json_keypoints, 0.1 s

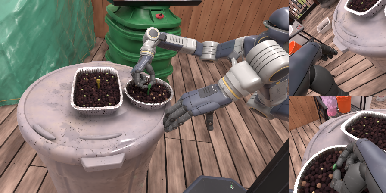R 499 -193 875, -44 51 -74, 76 64 -1, 1, tips 17 34 106, 19 57 108, 7 44 67, -10 41 60, -21 40 54. L 390 85 963, 0 0 -100, -100 0 0, 96, tips 15 12 123, 21 -106 124, 4 -106 125, -13 -107 122, -28 -104 102. Camera 529 478 1327, -2 -81 -59, -99 -5 11
{"right": {"points": [551.4, -254.3, 963.5, 490.7, -200.0, 874.8, 507.1, -186.2, 874.6], "thumb": [16.8, 34.0, 106.4], "index": [18.5, 56.7, 108.1], "middle": [6.5, 44.2, 67.5], "ring": [-9.9, 41.4, 60.0], "little": [-21.2, 40.0, 54.3]}, "left": {"points": [390.7, 85.2, 1082.7, 332.4, 85.5, 962.8, 448.4, 85.5, 962.5], "thumb": [15.1, 12.0, 123.1], "index": [21.1, -105.7, 124.2], "middle": [4.0, -106.2, 125.3], "ring": [-12.5, -106.9, 121.5], "little": [-28.1, -104.4, 102.2]}}

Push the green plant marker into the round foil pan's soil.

{"right": {"points": [551.6, -253.8, 953.9, 491.5, -199.2, 864.9, 506.8, -186.3, 864.8], "thumb": [16.7, 36.2, 105.4], "index": [19.5, 54.9, 106.7], "middle": [6.5, 43.6, 66.9], "ring": [-9.9, 41.5, 60.0], "little": [-20.8, 40.0, 54.1]}, "left": {"points": [390.4, 85.4, 1082.6, 332.3, 85.6, 962.7, 448.3, 85.6, 962.6]}}
